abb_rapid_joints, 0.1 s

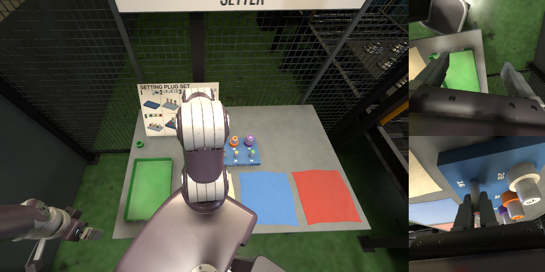R joints 52 22 89 62 -75 34 166, 128 -471 71, -44 -31 -85, 56 -83 1, 15. L joints -19 14 21 125 0 20 -55, 331 96 262, 1 0 -100, 96 26 1, 94. Torso joints 890. Base. Head -57 57. Camera -21 -61 902, 29 -45 -84, -84 -54 0
T_ROB_R: MoveAbsJ [52.3,21.5,88.6,61.6,-74.7,33.5,165.8], vmax, fine, tool0;
T_ROB_R: g_MoveTo 15.3;
T_ROB_L: MoveAbsJ [-18.9,14.3,20.6,125.1,-0.5,19.5,-55.3], vmax, fine, tool0;
T_ROB_L: g_MoveTo 94.0;
Set_torso [890.1];
Set_base [0.0,0.0,0.0];
Set_head [-57.3,57.3];

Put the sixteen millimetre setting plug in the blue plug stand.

T_ROB_R: MoveAbsJ [52.3,22.2,88.8,60.8,-74.9,33.5,166.0], vmax, fine, tool0;
T_ROB_R: g_MoveTo 0.4;
